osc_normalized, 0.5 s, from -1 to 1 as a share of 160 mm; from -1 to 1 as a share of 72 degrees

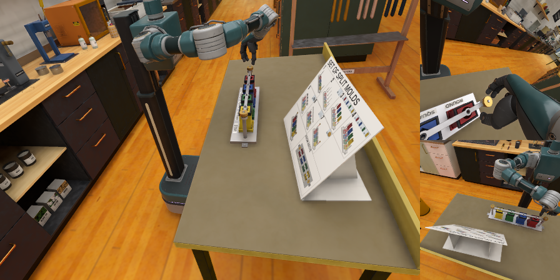R 448 41 1033, 0 0 -100, -66 75 0, 41, tips 15 19 125, 24 75 125, 6 75 125, -10 40 66, -22 39 59. Base. Camera 592 -1074 1481, -27 73 -62, 96 23 -14

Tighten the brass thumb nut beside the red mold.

[-0.010, 0.162, -0.235, 0.000, 0.004, 0.163, 0.14, 0.000, 0.000, 0.000, 0.000, 0.000, 0.000, 0.000, 0.000, 0.000, 0.000, 0.000, 0.000, 0.000, 0.000, 0.000, 0.000, 0.000, 0.000]
